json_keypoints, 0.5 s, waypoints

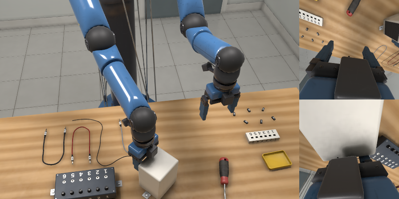R 675 -120 73, 0 0 -100, 52 -85 0, 50. L 644 149 202, 0 0 -100, 0 -100 0, 94. Camera 1221 -284 982, -65 22 -73, 32 95 0
{"right": {"points": [675.3, -120.1, 193.0, 656.5, -90.6, 73.0, 693.1, -150.1, 73.0]}, "left": {"points": [644.4, 149.5, 322.0, 644.5, 92.4, 202.0, 644.3, 206.4, 201.9]}}

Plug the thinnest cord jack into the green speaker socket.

{"right": {"points": [662.5, -126.4, 223.0, 643.8, -96.9, 103.0, 680.5, -156.4, 103.0]}, "left": {"points": [644.5, 149.4, 322.0, 644.5, 92.4, 201.9, 644.4, 206.4, 202.0]}}
